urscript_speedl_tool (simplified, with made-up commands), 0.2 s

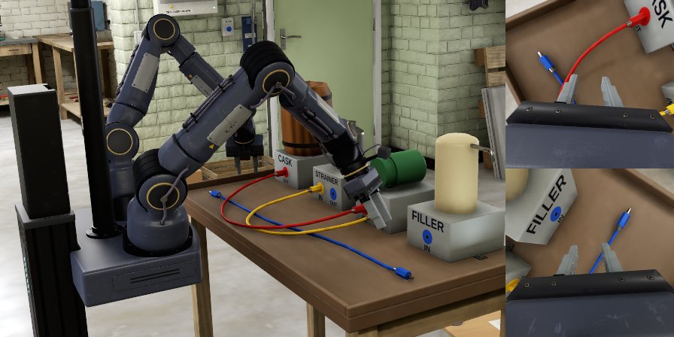R 279 582 1637, 43 88 -21, -44 0 -90, 40. L -45 582 2154, 3 88 48, 100 0 -6, 40. Base. Camera 681, -1 26 97, 100 5 0

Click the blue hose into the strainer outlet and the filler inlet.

right: speedl(in_tool([0.075, 0.104, 0.053, -0.29, -0.02, 0.56]), a=5)
right: rq_move(162)
left: speedl(in_tool([0.044, -0.127, 0.039, 0.33, 0.00, -0.63]), a=5)
left: rq_move(162)
set_base([0.000, 0.000, 0.00])
